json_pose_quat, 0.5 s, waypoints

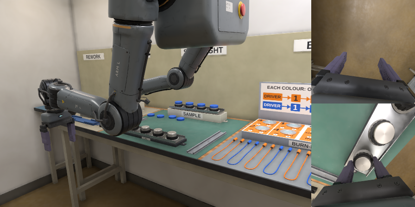R 577 -303 50, 1 0 -100, -59 81 0, 57. L 501 200 132, 0 0 -100, 0 100 0, 94. Base. Camera -315 687 450, 58 -79 -21, -81 -58 -6
{"right": {"position": [0.577, -0.303, 0.050], "rotation": [0.003, -0.310, 0.951, 0.001], "gripper": 0.057}, "left": {"position": [0.501, 0.200, 0.132], "rotation": [0.000, 0.000, 1.000, 0.000], "gripper": 0.094}, "base": [0.000, 0.000, 0.000]}

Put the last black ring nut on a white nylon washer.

{"right": {"position": [0.577, -0.303, 0.048], "rotation": [0.004, 0.270, 0.963, 0.000], "gripper": 0.051}, "left": {"position": [0.500, 0.200, 0.132]}}
